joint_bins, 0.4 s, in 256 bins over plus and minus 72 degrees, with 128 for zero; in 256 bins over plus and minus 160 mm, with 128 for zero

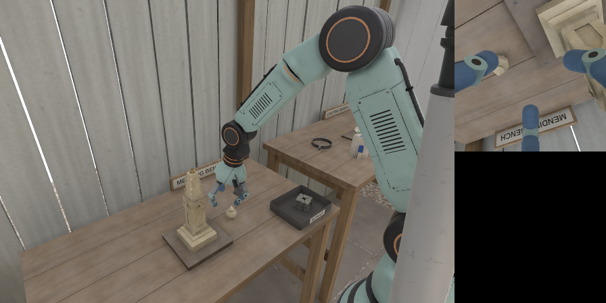R joints -11 18 115 -4 27 -20, 467 92 187, 22 4 -98, 80 56 20, 66, tips 0 -40 146, 36 21 146, -36 21 146. Torso joints 287. Base. Camera -88 518 720, 70 -55 -46, -62 -79 0

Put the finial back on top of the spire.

137 144 112 135 140 86 117 128 128 128 128 128 128 128 128 128 128 128 128 128
